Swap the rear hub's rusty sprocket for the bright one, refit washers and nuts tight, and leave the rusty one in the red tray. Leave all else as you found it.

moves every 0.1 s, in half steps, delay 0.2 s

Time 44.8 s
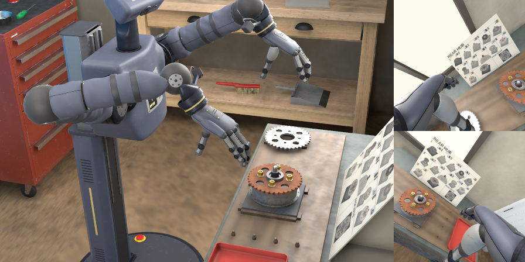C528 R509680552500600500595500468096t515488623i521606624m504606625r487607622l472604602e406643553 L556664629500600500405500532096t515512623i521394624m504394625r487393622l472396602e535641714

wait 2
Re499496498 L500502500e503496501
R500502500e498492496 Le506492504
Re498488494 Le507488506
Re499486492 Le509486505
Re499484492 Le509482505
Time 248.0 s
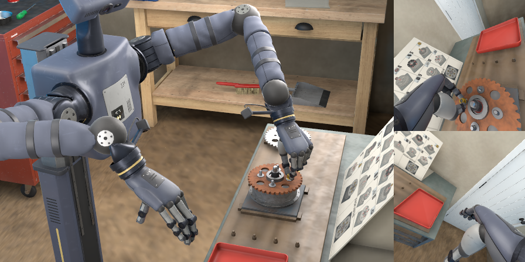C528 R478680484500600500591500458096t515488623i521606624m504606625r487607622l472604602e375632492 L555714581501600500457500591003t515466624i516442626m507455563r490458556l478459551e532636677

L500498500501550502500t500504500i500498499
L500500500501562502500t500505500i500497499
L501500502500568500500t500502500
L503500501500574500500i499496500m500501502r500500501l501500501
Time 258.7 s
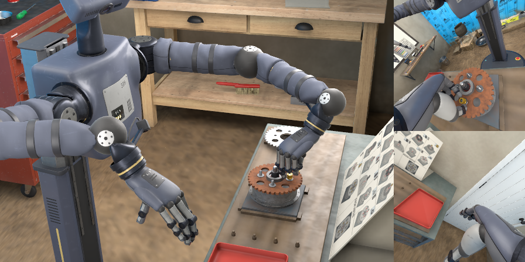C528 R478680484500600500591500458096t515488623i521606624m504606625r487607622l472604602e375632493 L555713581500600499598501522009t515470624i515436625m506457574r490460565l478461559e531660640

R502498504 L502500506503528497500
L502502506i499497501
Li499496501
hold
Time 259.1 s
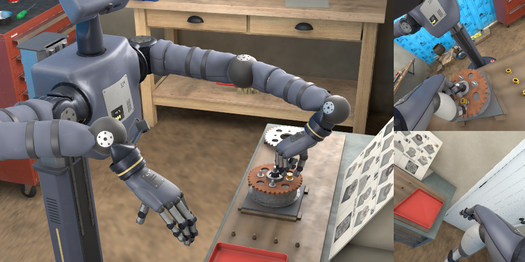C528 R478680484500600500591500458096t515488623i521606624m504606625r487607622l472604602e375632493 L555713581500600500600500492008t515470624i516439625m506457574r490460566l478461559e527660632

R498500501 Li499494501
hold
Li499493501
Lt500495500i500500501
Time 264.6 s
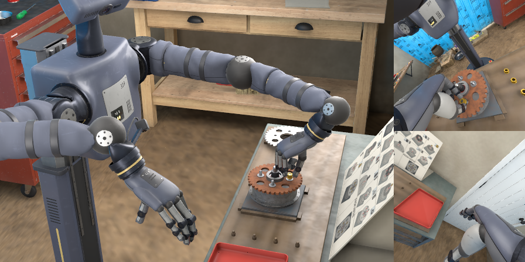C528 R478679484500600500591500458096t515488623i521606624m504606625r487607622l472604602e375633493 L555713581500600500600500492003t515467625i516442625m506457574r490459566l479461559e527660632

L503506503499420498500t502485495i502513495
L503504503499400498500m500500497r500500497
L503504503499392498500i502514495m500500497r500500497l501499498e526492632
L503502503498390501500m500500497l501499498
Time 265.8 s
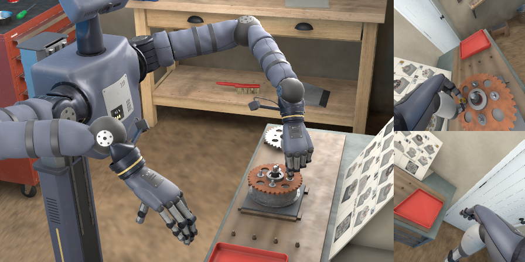C528 R478680484500600500591500458096t515488623i521606624m504606625r487607622l472604602e375632493 L555713581501600501483499599001t515465624i516442625m506456565r490459557l479459552e532639678

L499502503500478500500
hold
R500500500
hold
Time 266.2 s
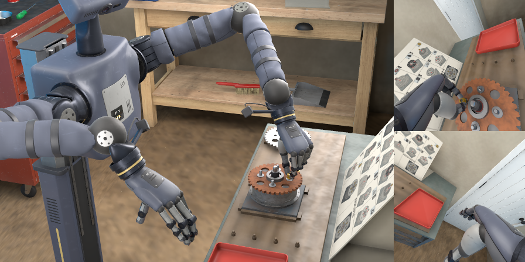C528 R478679484500600500591500458096t515488623i521606624m504606625r487607622l472604602e375632493 L555713581501600500458500591001t515465624i516442625m506455563r490458556l478459551e531634676

hold
L501500502t500493498i501507498
L501498502500504500500t501500500i500501500
L501498502500524500500t500502500i500499500e506528515
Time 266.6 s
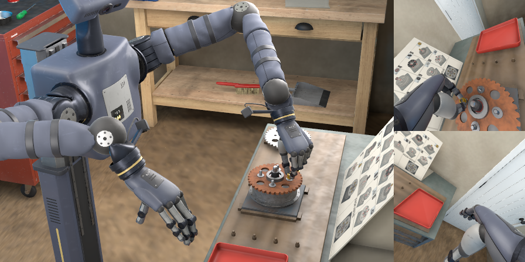C528 R478680484500600500591500458096t515488623i521606624m504606625r487607622l472604602e375632493 L555713581501600501458500591001t515465624i516442625m506455563r490458556l478459551e531634676

L500498500500548500500t500503500i500498500
L501498502500562500500t500504500i500497500e515582520
L501500502500568500500i500497500
L501502502500572500500t500502500
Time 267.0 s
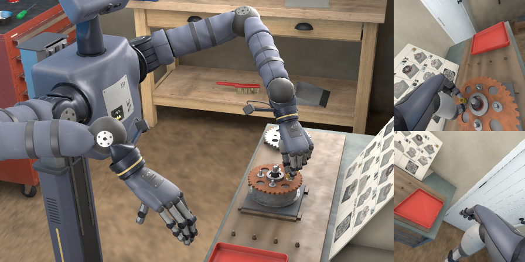C528 R478680484500600500591500458096t515488623i521606624m504606625r487607622l472604602e375632493 L555713581501600501480499598005t516467624i516439626m506455563r490458556l478459551e533644679

R500500500 L499500498500582500500
L499500498500592500500i499500499
L500500500500598500500m500500501e504530416
L500500500502602499500m500499503r500501504l501502503
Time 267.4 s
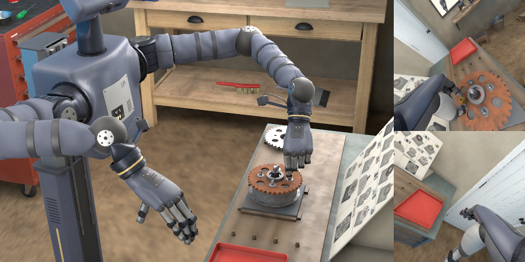C528 R478679484500600500591500458096t515488623i521606624m504606625r487607622l472604602e375632493 L555713582501600500545499589009t516470624i516437625m506455563r490458556l478459551e535657672

L499500498502602499500i500499500m500501507l500502505e490504378
L499500498502600499500m500501504r501502504l500501504
L500498500502588499500m500501506r500501505l500500502
L500498500504572498500t499501500m500501505l500500502
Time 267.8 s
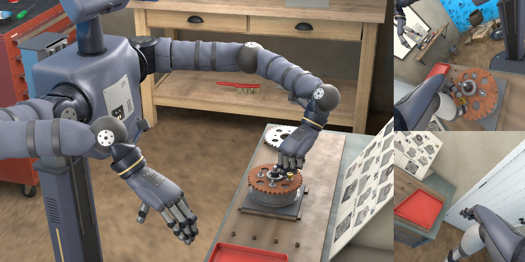C528 R478680484500600500591500458096t515488623i521606624m504606625r487607622l472604602e375632493 L555713582500600499591500542009t516470624i515436625m506456568r490459560l478461555e533660648

L502500504504552498500m500501504r500499503
L502500504504534498500m500500502r500500502
L502502504503516497500i500498501l501500502
L501502502
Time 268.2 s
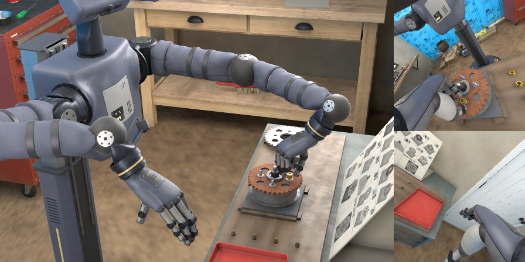C528 R478680484500600500591500458096t515488623i521606624m504606625r487607622l472604602e375632493 L555713581499600500600501493009t515471624i515437625m506457573r490460564l478461557e527660632

Li499497501m500500501
Li499497501
Lt500496500i500501501r500500501l500500501
L503506501t500495500i500503501
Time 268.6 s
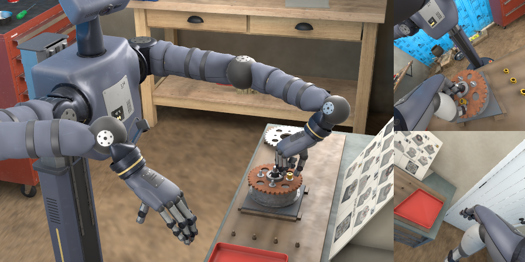C528 R478680484500600500591500458096t515488623i521606624m504606625r487607622l472604602e375632493 L555712581500600500600500491009t515471624i515437625m506457574r490460565l479461559e527660632

L503508501t500495500i500504500
L503510501t500495500i501506500
L504510500501494497500t500500499i501507500
L504510500501472497500t500500499e517496536
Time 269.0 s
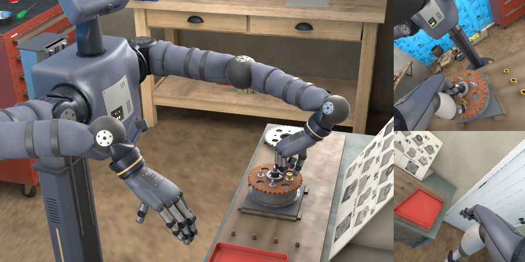C528 R478679484500600500591500458096t515488623i521606624m504606625r487607622l472604602e375632493 L555712581500600500600500492005t515468625i516440626m506457574r490460566l478461559e527660631

L507512501501446497500i501509499e527498569
L507510501501418497500t501493499i501506498r500500499e536500604
L505506502499400498500t502487497i502511495m500500498r500500497l501500498e535500629
L504504505497392499500t502483496i503517493m500500497
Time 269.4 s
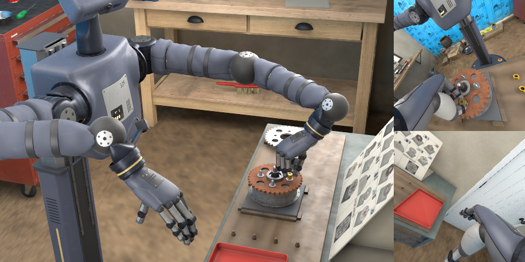C528 R478679484500600500591500458096t515488623i521606624m504606625r487607622l472604602e375632492 L555713581501600501596499527003t515468624i516443627m506457574r490460566l478461559e532660644

L503502503497390499500t502485496m500500497r500500497l501500497e514486631
L504500505499388498500m500500497r500500497
L502500504499392498500m500500497r500500497l500500498e495452591
L502502504497406499500t502488496m500500497r500500497l500500498
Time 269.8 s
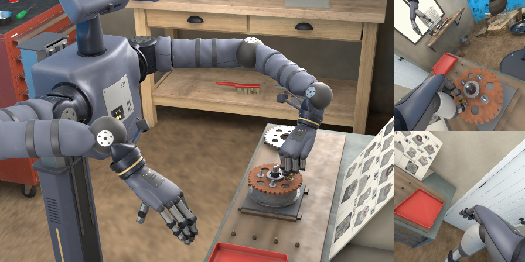C528 R478679484500600500591500458096t515488623i521606624m504606625r487607622l472604602e375632493 L555713581501600502547498588000t514465624i516442626m506457571r490460563l479461556e535657670

R503500501 L502502504496422500500e490444539
L502502504497430499500m500500497r500499497l500499498
L502502504497434499500
L500502504497438499500m500500497r500499498l500499498
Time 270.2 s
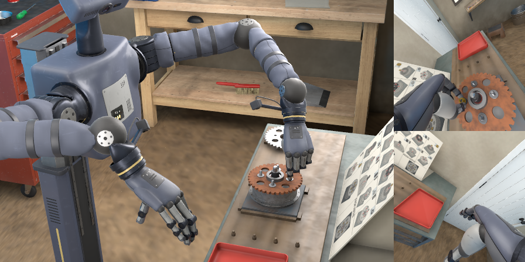C528 R478679484500600500591500458096t515488623i521606624m504606625r487607622l472604602e375632493 L555714581501600501482499598001t515465624i516442626m506457567r490460559l479460554e533644679

L500500504498456501500
L501500502500482500500m500499498r500499498l500499498
hold
R499498503
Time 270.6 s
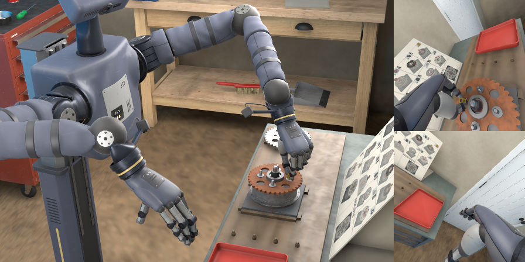C528 R478680484500600500591500458096t515488623i521606624m504606625r487607622l472604602e375632493 L555713581501600500458500591001t515465624i516443626m507456564r490459557l478459552e532636677

R498500501 Lt501486496m500499499r499498499
hold
Lt501488496i502515494
L499498503t501494498i501507498r500501500
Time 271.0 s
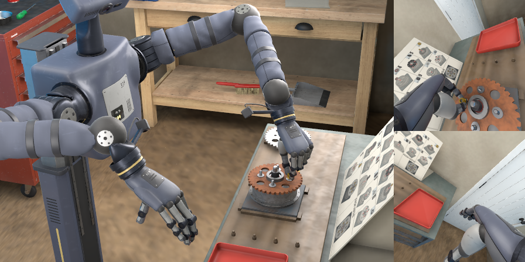C528 R478680484500600500591500458096t515488623i521606624m504606625r487607622l472604602e375632493 L555713581501600500458500591002t515465624i516442626m507455563r490457556l478458551e532636677

L499496503t500501500i500499500m500501501
L499494503500516500500t500502500i500499500
L499496503500542500500t500503500i500498500
L501498502500558500500t500504500i500497500e511564517
L501500502500566500500t500505500i499494499m500500502r500501503l500501501
L501502502500570500500t500502500i499496499r500501504l500501503
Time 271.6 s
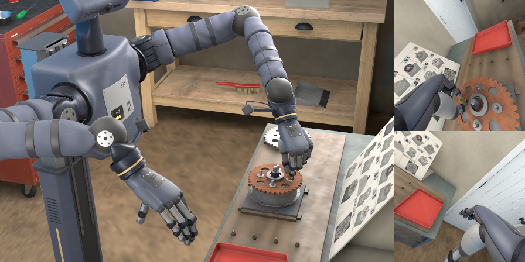C528 R478680484500600500591500458096t515488623i521606624m504606625r487607622l472604602e375632493 L555713582501600501483499598006t515468624i516439627m507456564r490458556l478458551e533643679

L499500498500580500500i499498499m500501507r500501508
L499500498501590502500l501502506e508548442
L501500497501598502500i500501500m500499504l501500503
L501500497500602500500m500500502r500500502l500500503e500518398
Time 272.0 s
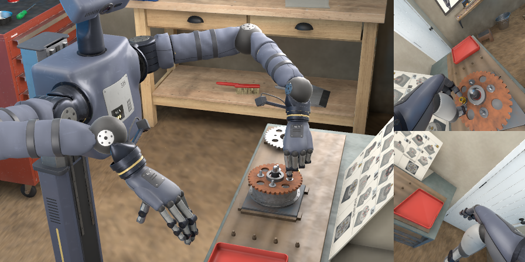C528 R478679484500600500591500458096t515488623i521606624m504606625r487607622l472604602e375632492 L555713582500600501540499592010t515471624i515435626m507457570r490460563l478460555e535656673

L500502500502602499500m500500502r500500502l500500502
L500498500502600499500m500500502
L498500501502592499500m500500502
L500500500503578497500l501500501
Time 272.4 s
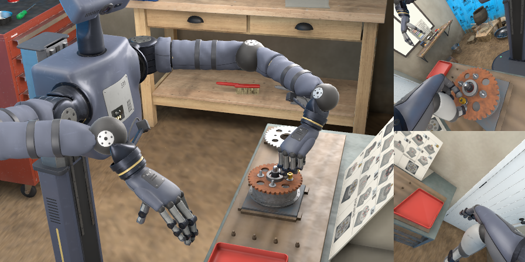C528 R478680484500600500591500458096t515488623i521606624m504606625r487607622l472604602e375632493 L555713582500600500592500539010t515471624i515436626m507456573r490460566l478461558e533660650

L501500502504558498500
L500500504504538498500
L500502504503520497500i499498500
Li499498500
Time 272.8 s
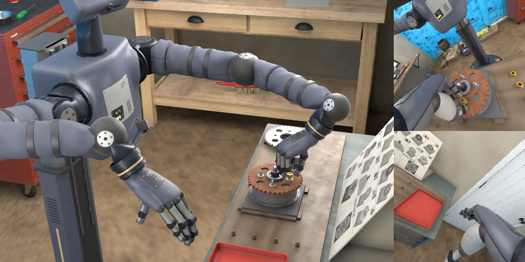C528 R478680484500600500591500458096t515488623i521606624m504606625r487607622l472604602e375632493 L555712581499600500600501498009t515471624i516438625m507457574r490460566l479461559e528660633

L503502501502502499500i499498500
Li500497500
hold
Lt500498500i500499500
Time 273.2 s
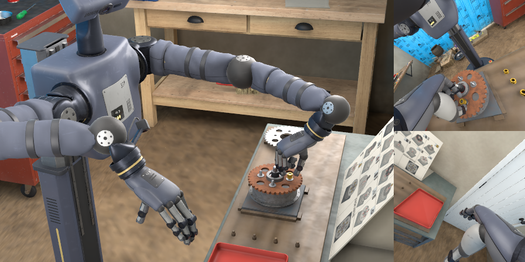C528 R478680484500600500591500458096t515488623i521606624m504606625r487607622l472604602e375632493 L555712582500600500600500491009t515471624i515436625m507456574r490460566l479461559e527660631

L500504500t500495500i500503501
L502506499
L503508501499498498500t500495500i500504500
Lt500501500i501507500
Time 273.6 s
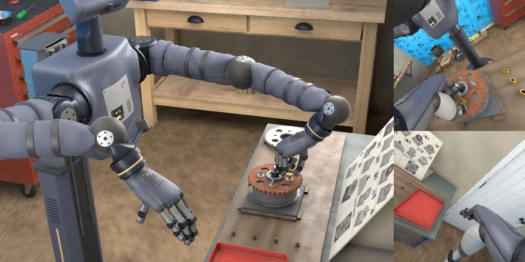C528 R478679484500600500591500458096t515488623i521606624m504606625r487607622l472604602e375632493 L555712582500600501600500491006t515468624i515437626m507456574r490460566l479461559e527660631

L504510500499480498500e515496526
L504510498499454498500t500500499i501507499e528496560
L504510500499426498500i501508499e535502598
Re500500500 L505506502499406498500t500495499i500505498e535500624
